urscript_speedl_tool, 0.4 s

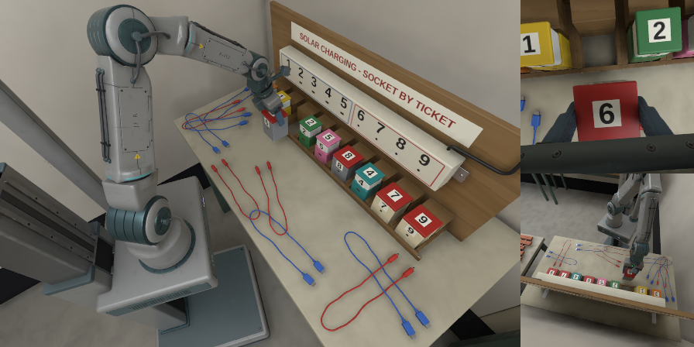R -17 643 723, 22 97 13, 53 0 -85, 71. Base. Camera 784, -8 80 59, 99 10 0

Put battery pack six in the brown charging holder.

speedl(in_tool([0.171, -0.018, 0.079, 0.00, 0.00, 0.00]), a=5)
rq_move(119)
set_base([0.000, 0.000, 0.000])
